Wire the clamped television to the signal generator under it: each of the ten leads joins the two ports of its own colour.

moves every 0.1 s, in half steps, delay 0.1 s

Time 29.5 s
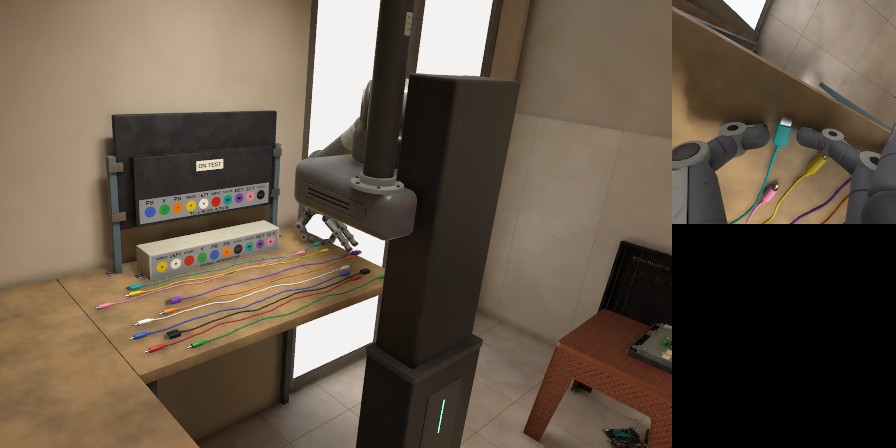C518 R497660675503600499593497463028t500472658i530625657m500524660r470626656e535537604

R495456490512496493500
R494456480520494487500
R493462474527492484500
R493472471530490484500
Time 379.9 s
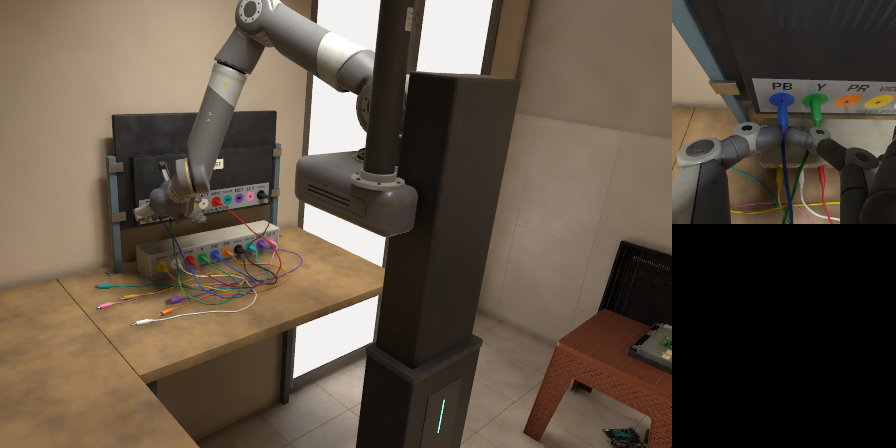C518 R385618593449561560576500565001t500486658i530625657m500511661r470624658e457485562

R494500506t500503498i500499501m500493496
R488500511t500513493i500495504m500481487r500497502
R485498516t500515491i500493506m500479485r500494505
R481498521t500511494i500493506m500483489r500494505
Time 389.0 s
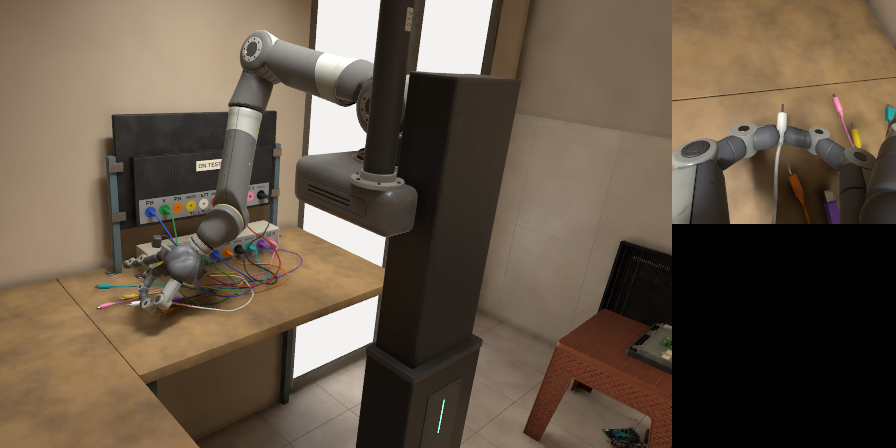C518 R395645526433570477456486588004t500483658i530623658m500510661r470626656e458504572

R476406496497526498500e502410461
R486412515497530498500e512414467
R497422534496532499500
R512436555496532499500
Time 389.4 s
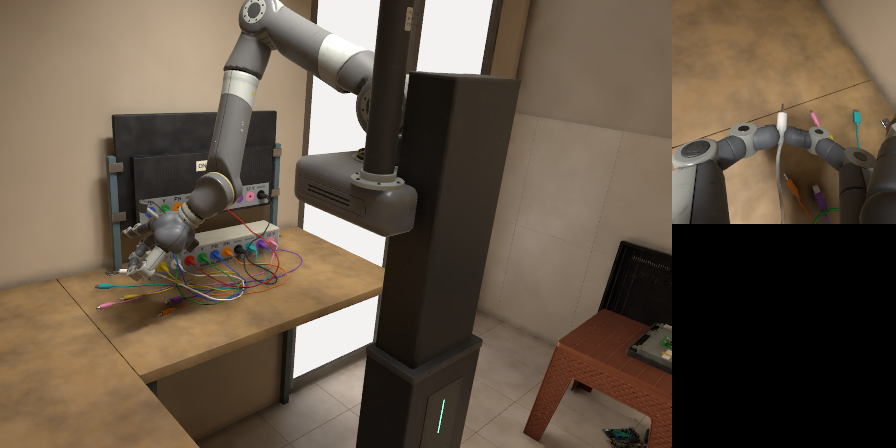C518 R391624526430571489473489596004t500483658i530623658m500510661r470626656e459484565

R524450573497532501500
R530464582497530501500
R534474587497526501500
R537480586497524501500
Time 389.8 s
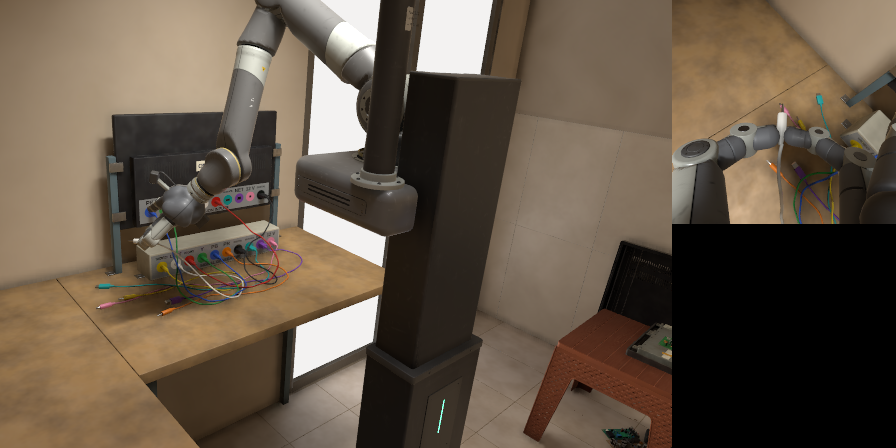C518 R395613541429571504498492600004t500483658i530623658m500510661r470626656e468472566

R539484587497524501500
R540490588498524499500
R537492589500524500500e537486517
R537494589499524502500e537490517
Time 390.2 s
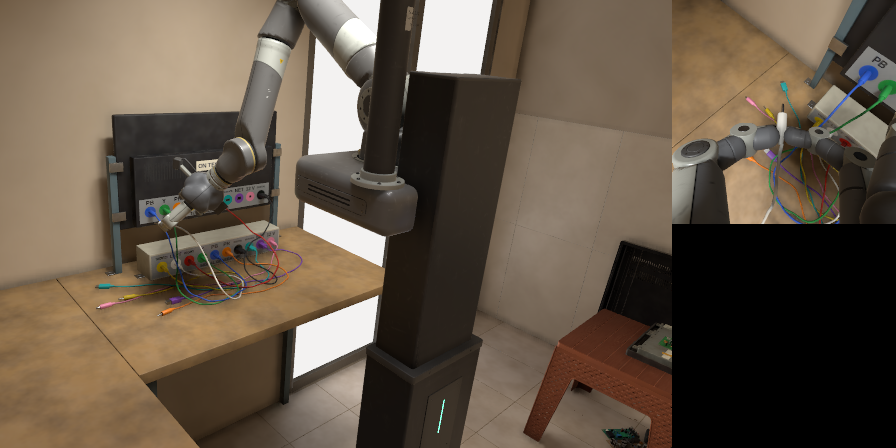C518 R404609561431571516516494598004t500483658i530623658m500510661r470626656e479467571

R537496589497524501500e536492519
R536498591497524501500e533496519
R535500590499526502500
R533504588499528502500
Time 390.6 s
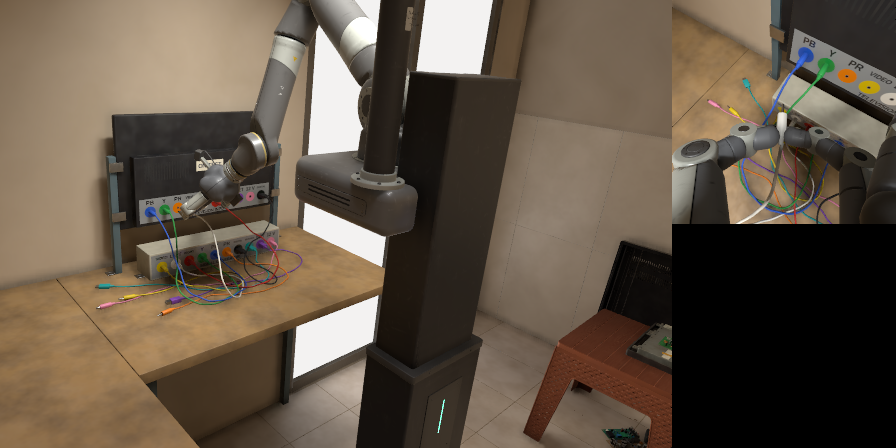C518 R413608584435571528537497593004t500483658i530623658m500510661r470626656e489466577

R529506591500530500500
R525510590497532501500
R517514583497532501500
R511518571499534502500
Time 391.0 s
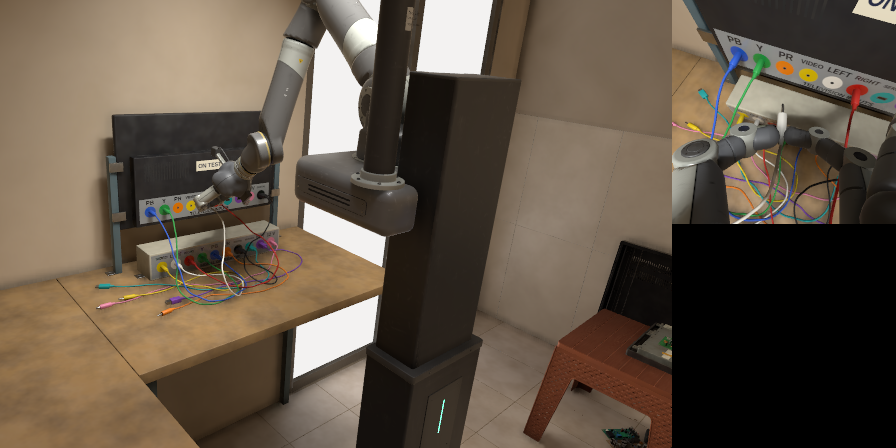C518 R419609602441571540555498584004t500483658i530623658m500510661r470626656e491467579

R502522559499534502500
R494526546500524500500
R487528535500512500500
R492518519
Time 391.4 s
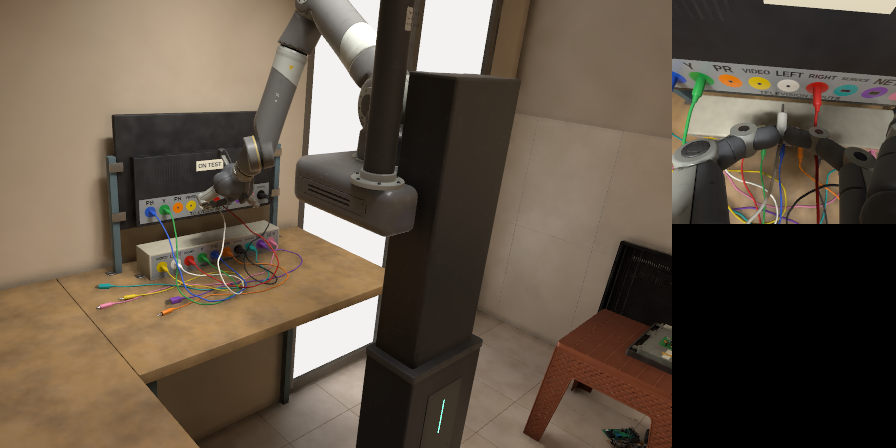C518 R420614616451571551572500569004t500483658i530624658m500510661r470626656e487472581

hold
hold
R498498499
hold
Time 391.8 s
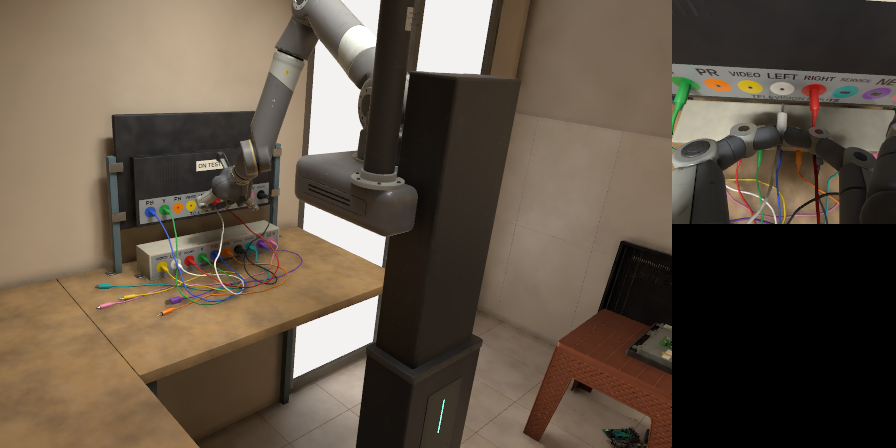C518 R419617619452571552574500568004t500483658i530624658m500510661r470626656e486475582

R499500502
R492500509
R483500515501498498500
R483502515
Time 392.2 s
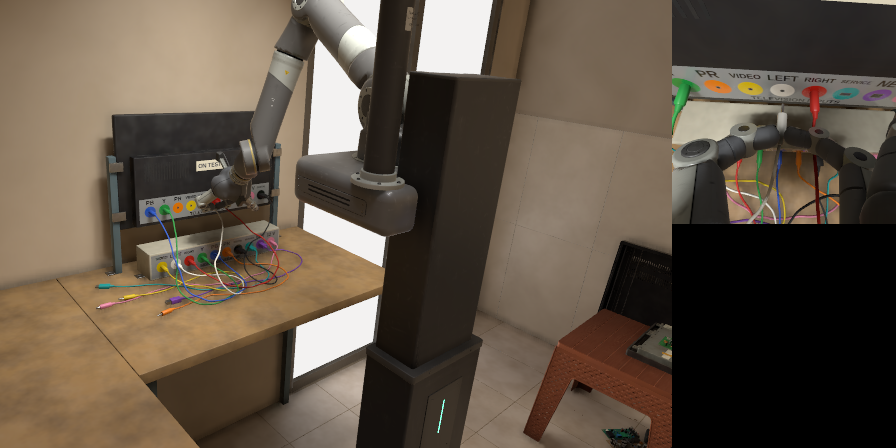C518 R418617620452571552574500568004t500483658i530624658m500510661r470626656e486475582

R488500511
R492500509
R495500508
R497500505
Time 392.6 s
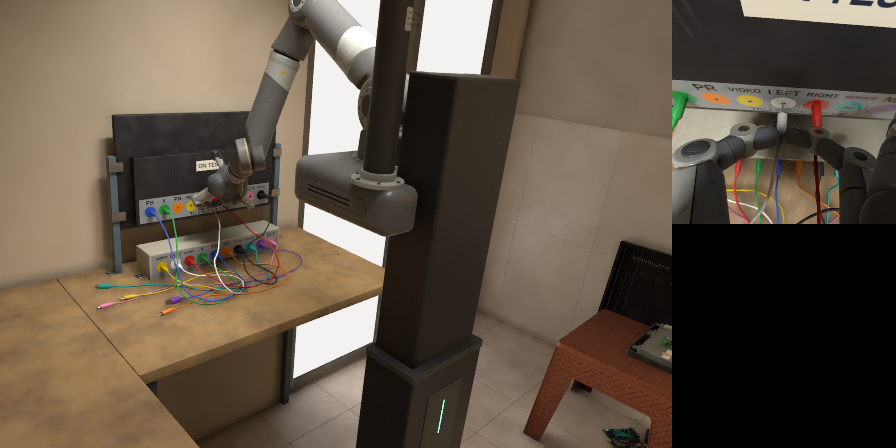C518 R415617622452571552573499568004t500483658i530624658m500510661r470626656e484476581

R497500505
hold
hold
hold
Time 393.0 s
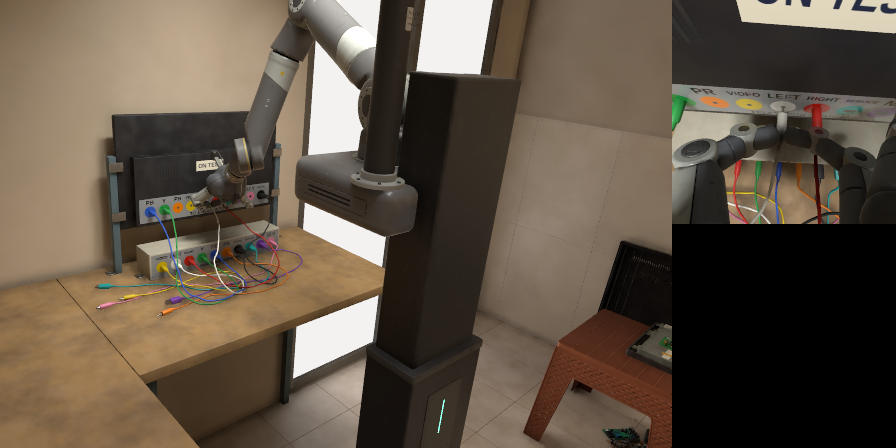C518 R414617623452571552573499568004t500483658i530624658m500510661r470626656e484476581

R496498507
R492498509
R491500511
R492500509
hold
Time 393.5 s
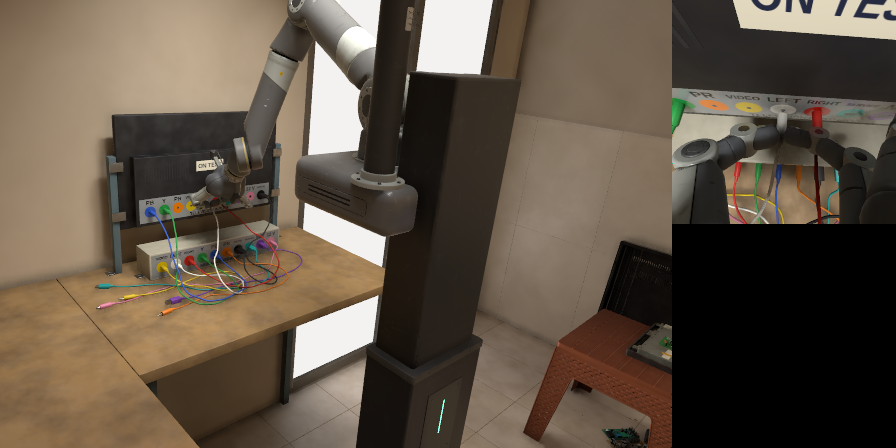C518 R414617624452571552573499568004t500483658i530624658m500510661r470626656e484476581

R495498508
hold
hold
R495500508
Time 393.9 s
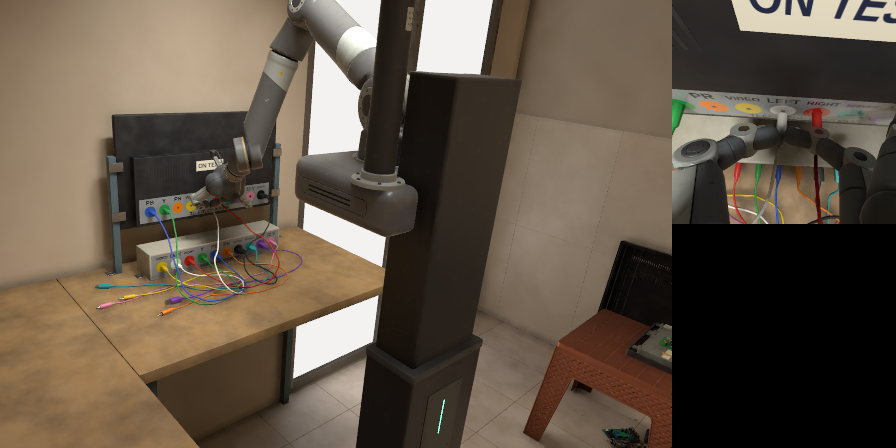C518 R414617624452571551573499568004t500483658i530624658m500510661r470626656e484476581

Rt500502499i500502498m500485489r500499501
R497500505t500498500m500509499
R498500503m500510499
Rt500498499i500501499m500512500
R501500498501500503500i500502498m500507501
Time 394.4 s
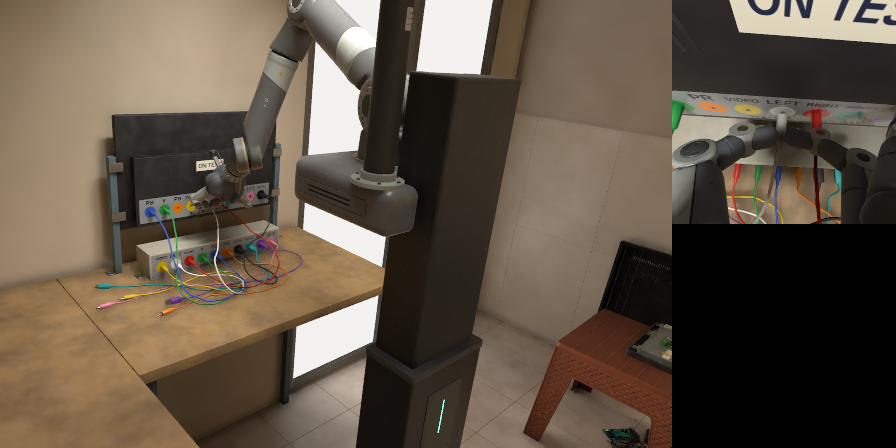C518 R413617625452571552573499568009t500482658i530624658m500513659r470625657e484476581

R504502493506502506500t500499500m500500501
R510504488509504508500i500503497
R509508487511506509500t500501500i500503497m500497500
R508510488511506509500
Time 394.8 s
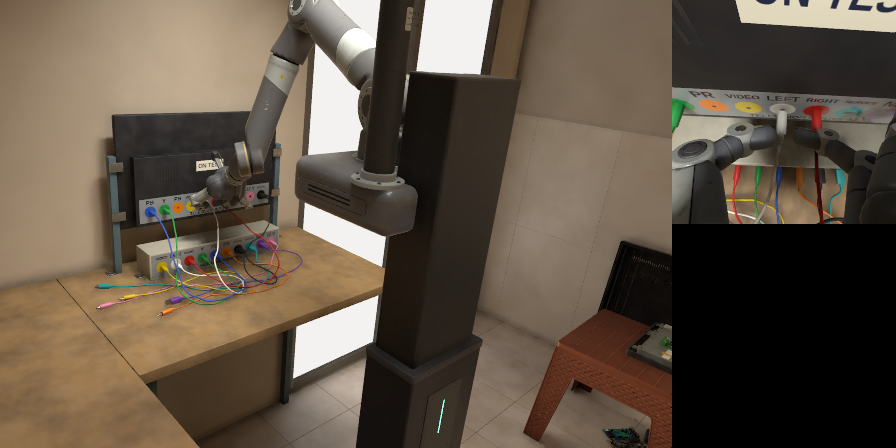C518 R414617623451567555574500567015t500480658i530623659m500519660r470625657e484478583

R504508491507504507500m500498500
hold
Rm500498500
hold
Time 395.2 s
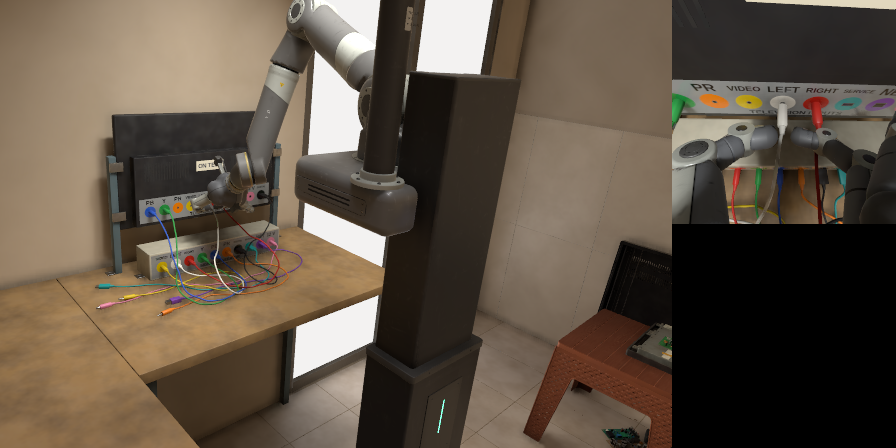C518 R415618622449561560576500565013t500481658i530623659m500517660r470625657e483483585

hold
hold
hold
hold
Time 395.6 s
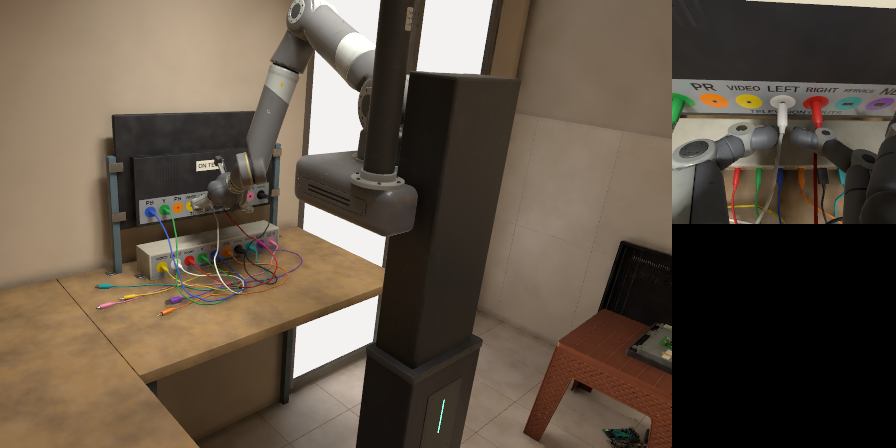C518 R415618622449561560576499565012t500481658i530623659m500517660r470625657e483483585

Rt500504500i500502498m500495499
Rm500494500
Rt500504500
R500500500t500504500m500494500
Rt500504500m500494499
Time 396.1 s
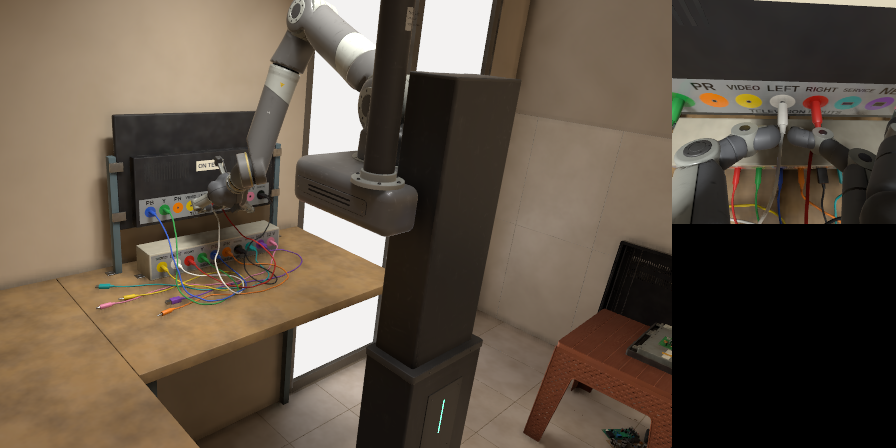C518 R415618622449561560576500565006t500484658i530622659m500514661r470625657e483483585

Rt500504500m500493499
R497500501t500504500m500493499
R494500506t500505500m500498499
R490500512t500503498i500502498m500493496r500499501
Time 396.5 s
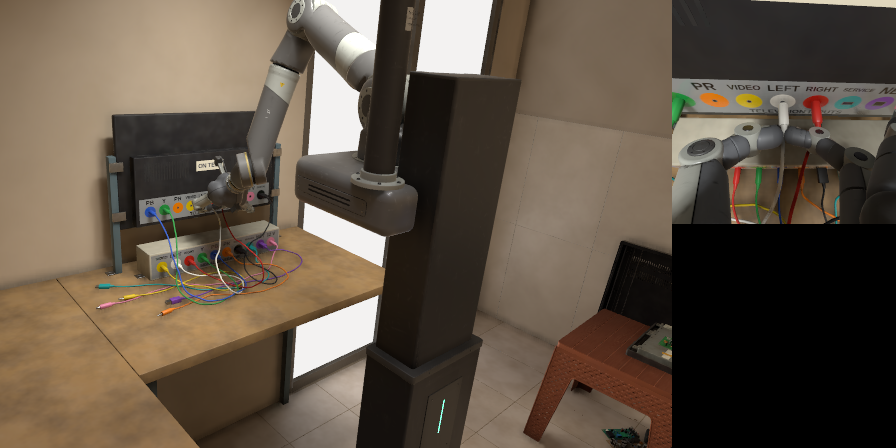C518 R415618622449562560576500565000t500487659i530622659m500510662r470625657e483482584

R485500519i500501499m500492495r500498502
R483500522t500502498i500499500r500497502
R481500526r500497502
R481500526i500501499
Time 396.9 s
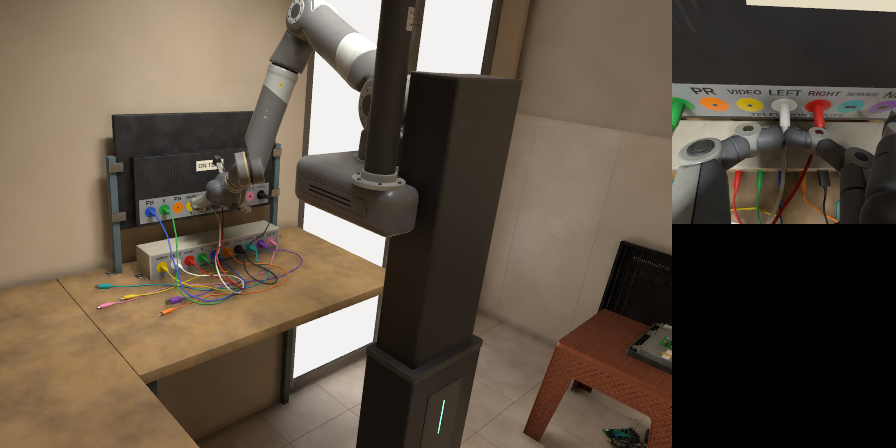C518 R414618622450562560576500564000t500487657i530619662m500510660r470622659e483483584

R480500527m500493498r500497503
hold
hold
Ri500503497r500500499
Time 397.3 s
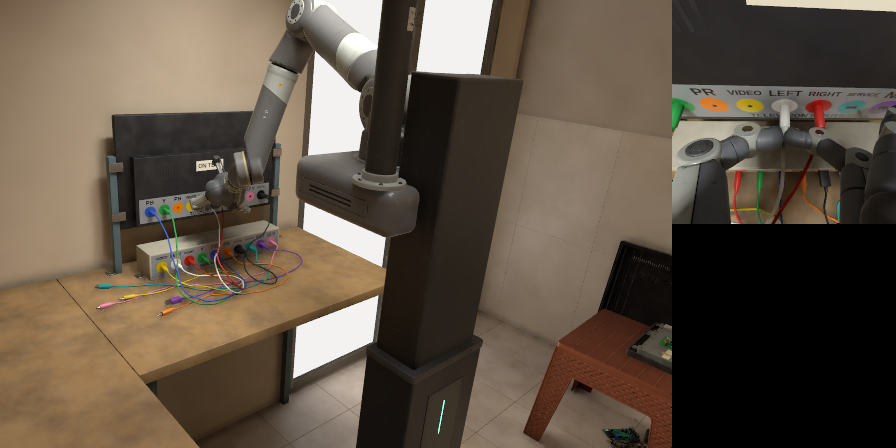C518 R414618623450562560577500564000t500487656i530618663m500510659r470620661e482483584

hold
hold
R492498516i500505496r500505496
R501498506t500500501i500505496m500497500r500505496
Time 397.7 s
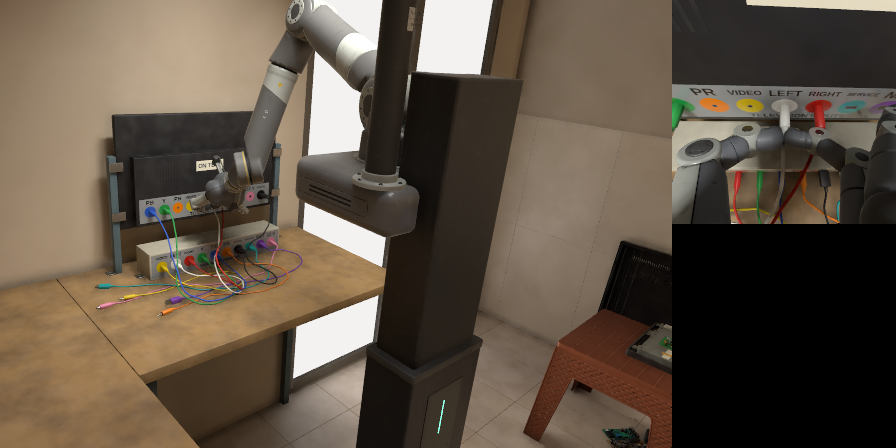C518 R414618623450562560577500564000t500487656i530616665m500510659r470616665e482483584

R501500506t500494501i500505496m500506500
R499500504t500491501i500505495m500511500r500505495
R503490499t500490501i500505496m500512501r500505496
R507480493500498500500i500504496m500512502
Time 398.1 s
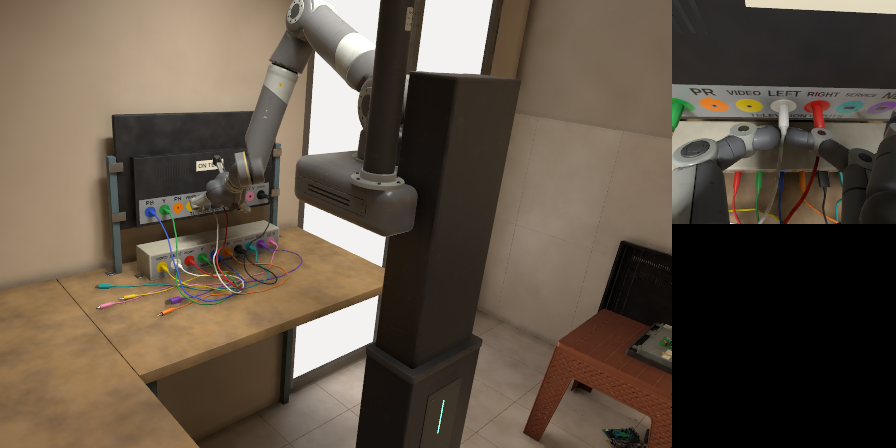C518 R414618622449561560576500564009t500481658i530621661m500514658r470621660e483483584

R510476480500494500500t500497500
R509476465499490497500i500505496m500502500
R507474449499484497500m500499500
R507474435501478496500
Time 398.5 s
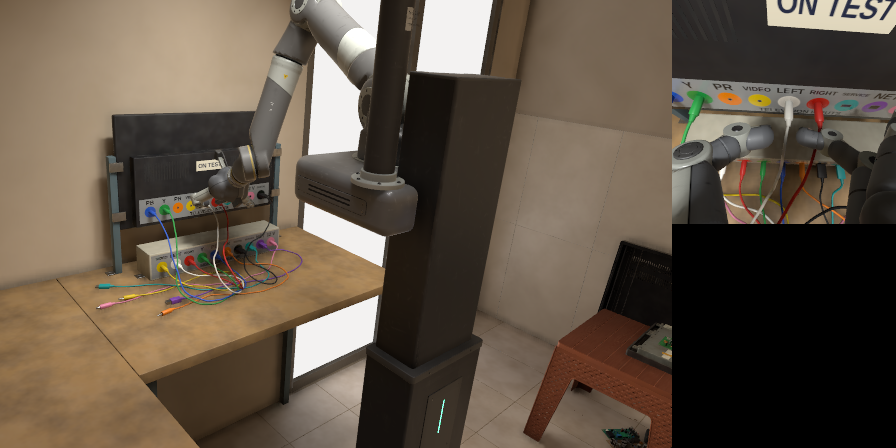C518 R416613617447562557573499569023t500477658i530623659m500523660r470625657e485477583

R505482422501472496500i500501499m500498500
R501490410501468496500e502480487
R500498405501466496500
R497502402502466494500
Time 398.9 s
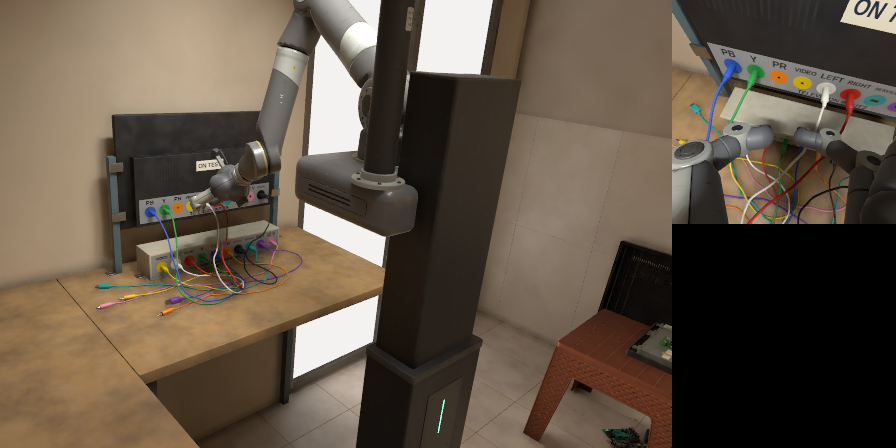C518 R417609598438564545556496583021t500477658i530625657m500521660r470625657e487471580

R496506407503466495500
R496506414502464497500
R495508423499464497500
R494510429499464497500
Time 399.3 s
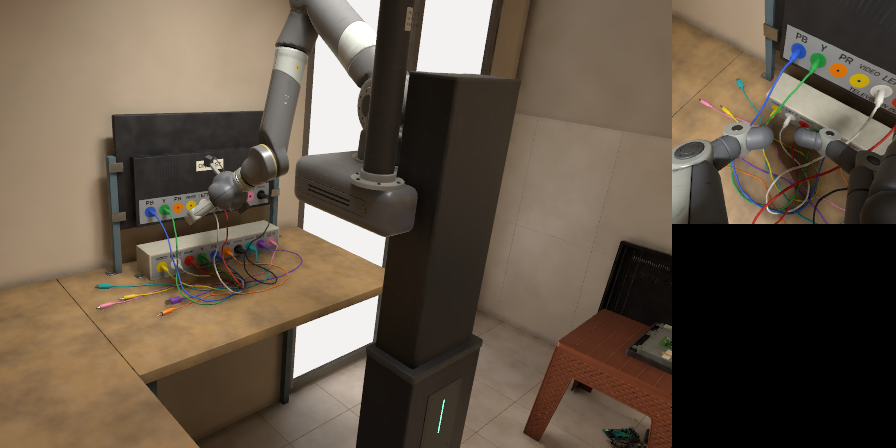C518 R416610577430565528531492595021t500477658i530625657m500521660r470625657e485470578

R492512435501464498500
R492514440501464498500
R492514442501464498500
R492512442502464497500e487506494
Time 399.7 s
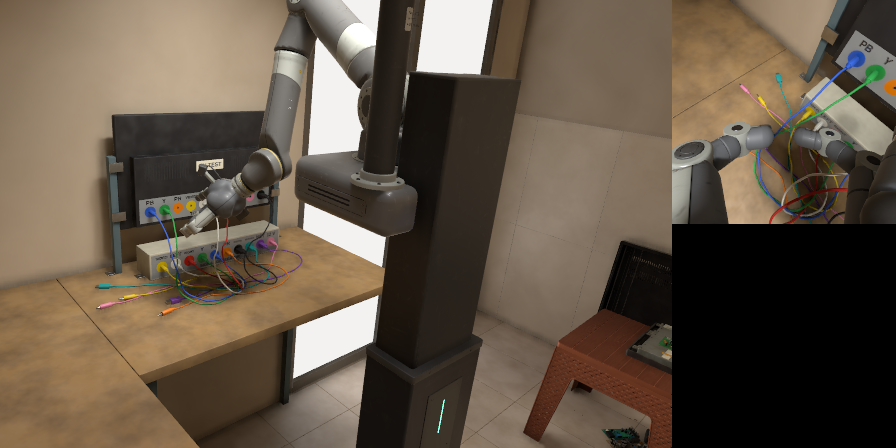C518 R414613562426566509504491599021t500477658i530625657m500521660r470625657e483472578

R491514444502464497500e484506492
R491516449501466498500e487510498
R491516456501466498500
R490518465501464498500
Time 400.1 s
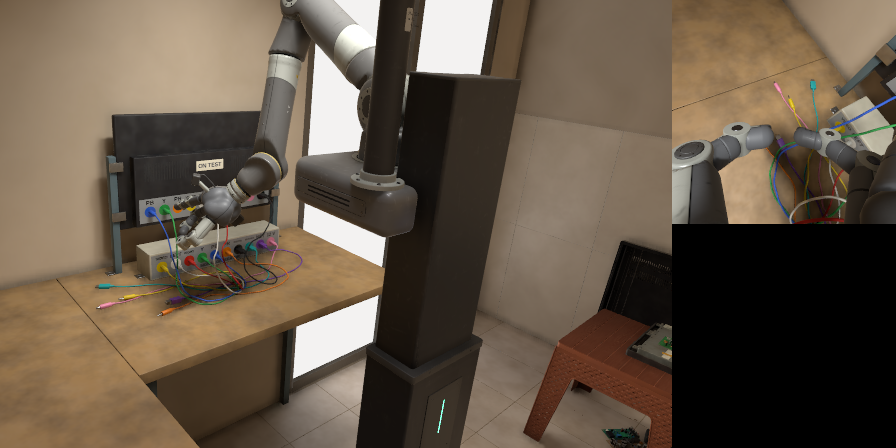C518 R412616549427568491477489597021t500477658i530625657m500521660r470625657e480474577

R488520471502464497500
R488522478504466498500
R488524482503466499500
R489528483503464499500e492528512
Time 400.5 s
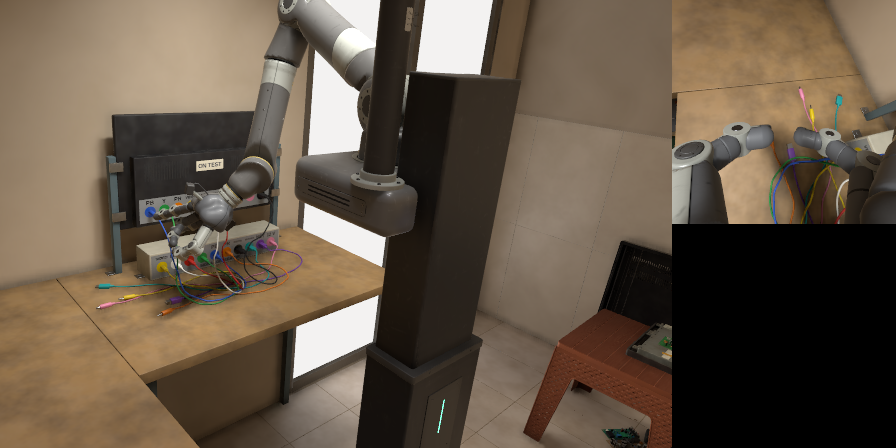C518 R409621543433569473452487587021t500477658i530625657m500521660r470625657e479478579

R488538490503464499500
R488552497503466499500
R493568507503472499500
R497578512500478500500
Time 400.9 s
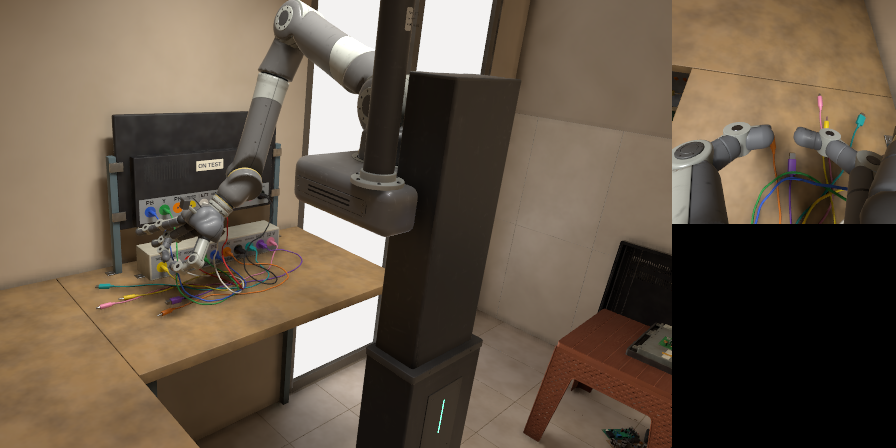C518 R407634542443570457429485569021t500477658i530625657m500521660r470625657e475491583

R502572511
R503558509
R503532507
hold
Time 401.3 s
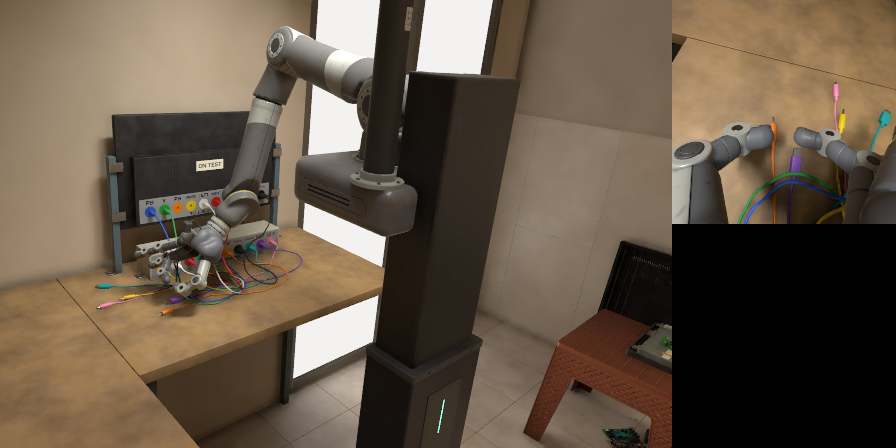C518 R407646543446570454426486565021t500477658i530625657m500521660r470625657e472502585

hold
hold
R501522496
R500546493500502500500
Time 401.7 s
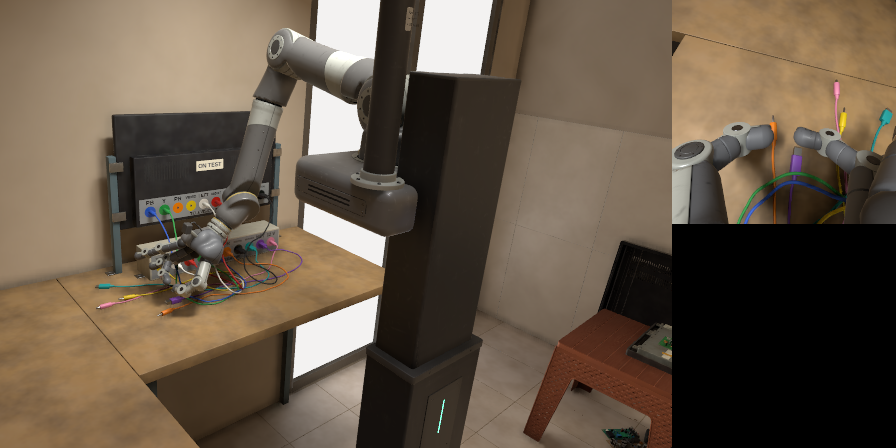C518 R407647543445570454426485566021t500477658i530625657m500521660r470625657e472503585

R500550493500504500500
R499542497
R501534498
R501524498
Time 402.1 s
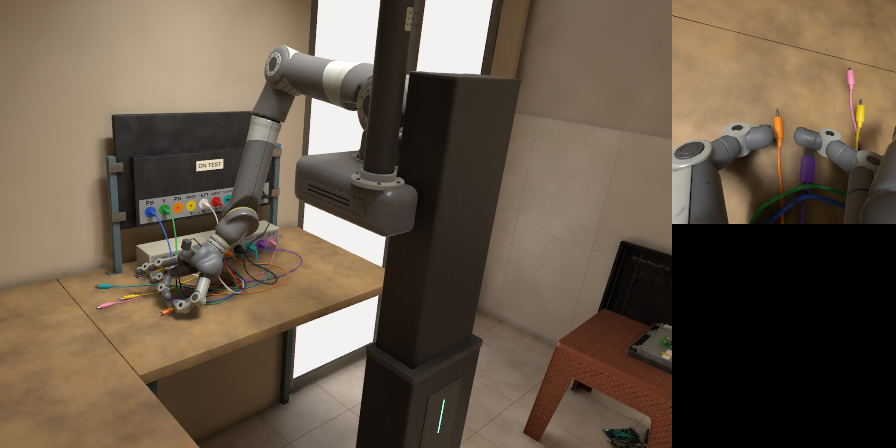C518 R407657542445570455427485567021t500477658i530625657m500521660r470625657e471513586

R498514499
hold
hold
hold
R499506502500498500500t500505500m500495500
